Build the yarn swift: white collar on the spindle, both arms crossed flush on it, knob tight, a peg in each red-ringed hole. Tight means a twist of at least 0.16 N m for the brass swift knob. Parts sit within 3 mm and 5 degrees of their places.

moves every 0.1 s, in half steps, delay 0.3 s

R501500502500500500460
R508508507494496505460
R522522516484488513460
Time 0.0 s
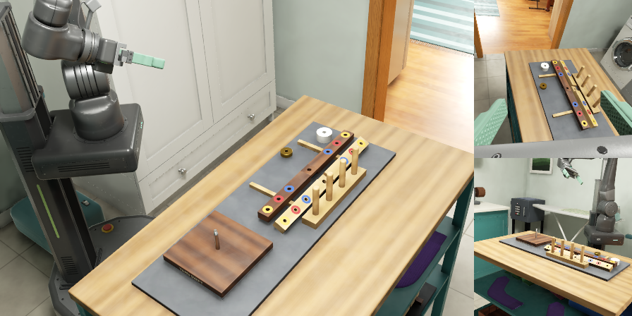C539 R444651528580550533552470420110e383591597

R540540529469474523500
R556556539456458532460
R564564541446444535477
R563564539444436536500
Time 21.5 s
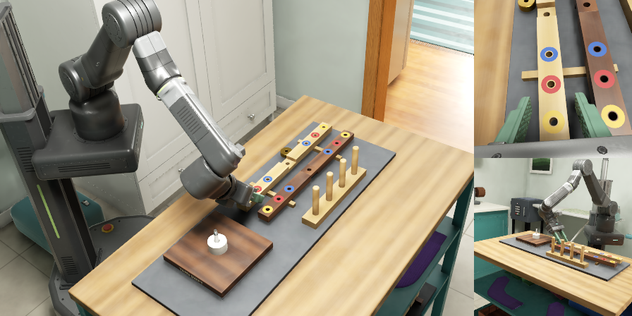C539 R493741514543573553577500436051e435630539

R557484572496500502500
R555490571
R550492562498500501500
R538492548
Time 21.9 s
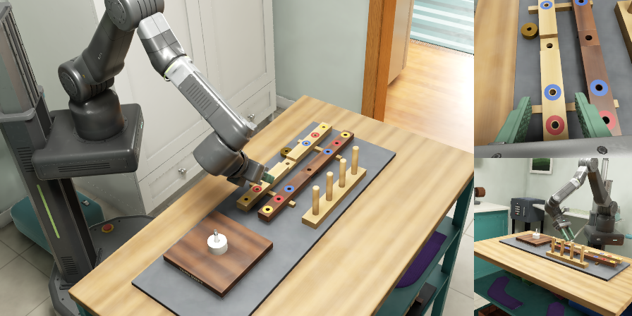C539 R502734525542575551577500436051e436625548

R524494533498500501500
R508496516
R501498506
hold
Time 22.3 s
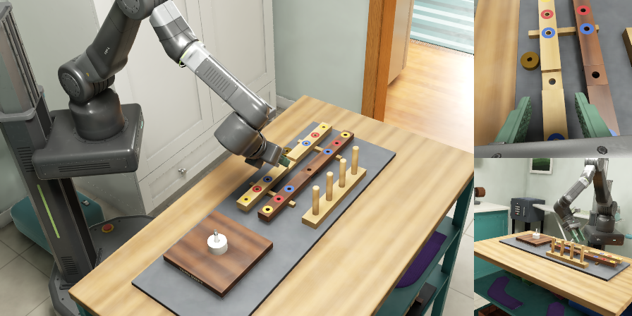C539 R511733537542576550577500436051e441622556

hold
R502516508
R507536514
R510548515
R508548512
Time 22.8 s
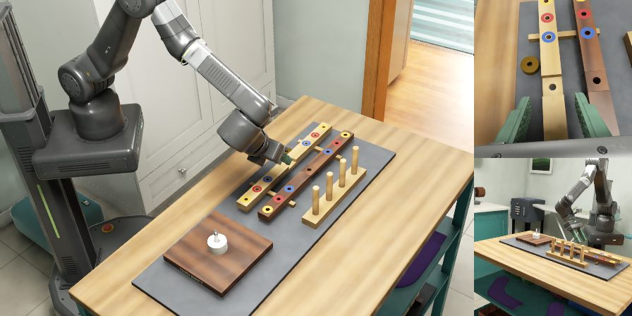C539 R512733538542576550577500436051e442622558

R503542510
R500532504
R499516503
R498504501
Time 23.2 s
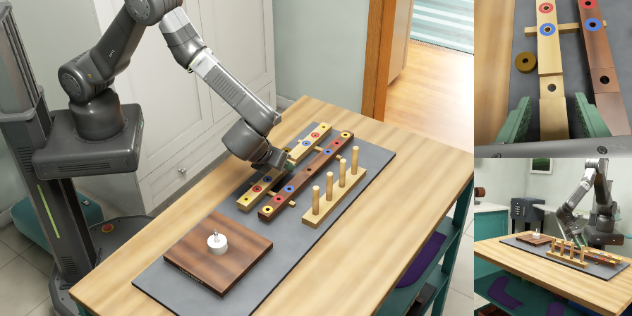C539 R514742540541576550577500436051e446627556

hold
R498498501500500500460
R498498501500500500460
R498498501500500500460
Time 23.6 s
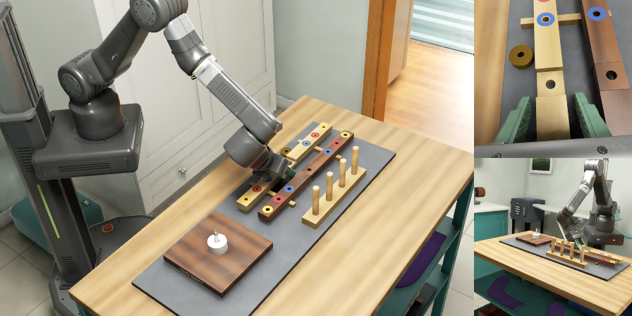C539 R515747541542576550577500436051e448630555

hold
R498498501500500500462
hold
hold
hold
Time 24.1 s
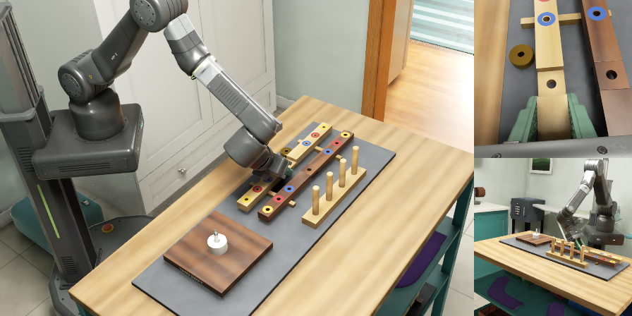C539 R515747541541576550577500436032e448630555

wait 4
R496478502
R496454502
R496424502
R495404498499502498500
R485400481499516498500
R471414461502530499500
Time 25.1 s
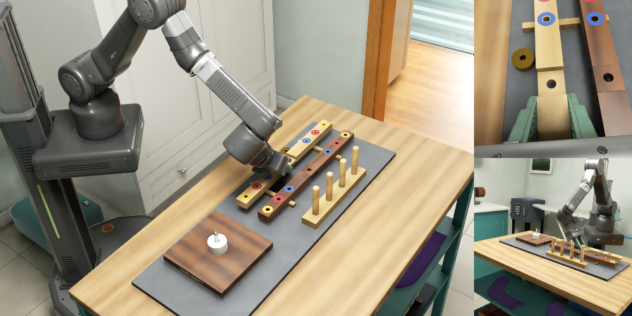C539 R514742540541576550577500436032e446627556

R460442444502540499500
R455468435500544500500
R454486433500548500500
R453496434500548500500
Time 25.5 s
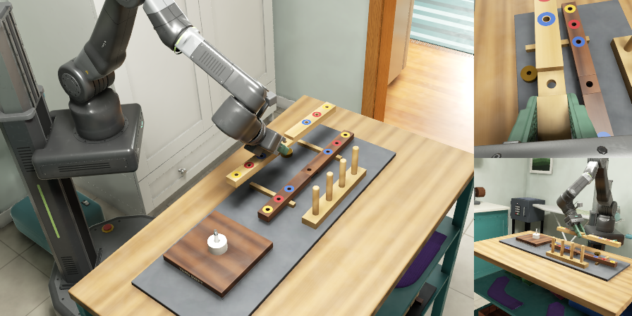C539 R511723536547576545569500428032e436616561

R452498433500548500500
R451498431500548500500
R449498432500550500500
R449498432497550499500
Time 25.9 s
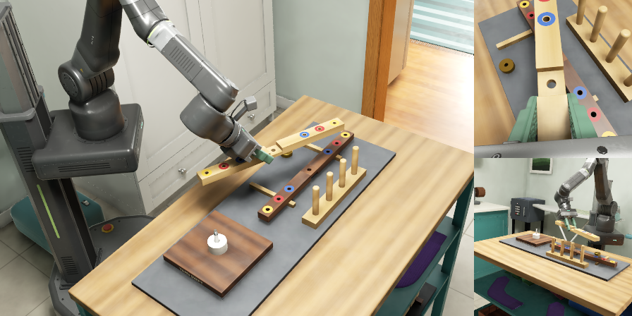C539 R502720522560576527540500409032e425610561

R449496432497548499500
R446498431500548500500
R446498431500548500500
R447496433500548500500
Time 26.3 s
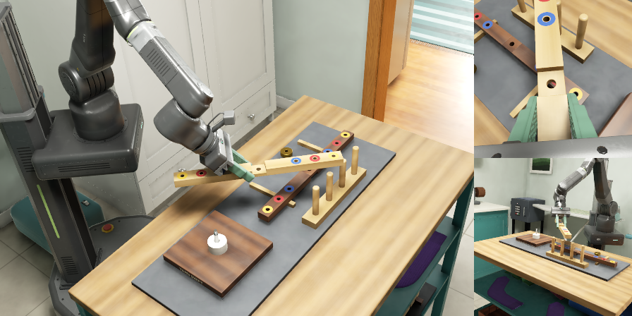C539 R492719506565576503505500400032e418607560

R447498433500548500500
R447500433498548501500
R449508436498546501500
R454516445500542500500
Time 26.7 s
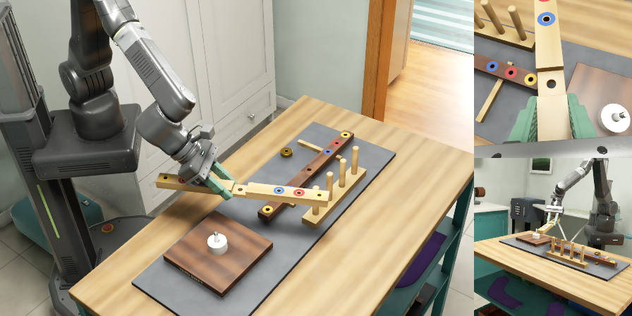C539 R480719491562576480469501405032e414606560

R468528465500528500500
R485532483498512501500
R495522496
hold
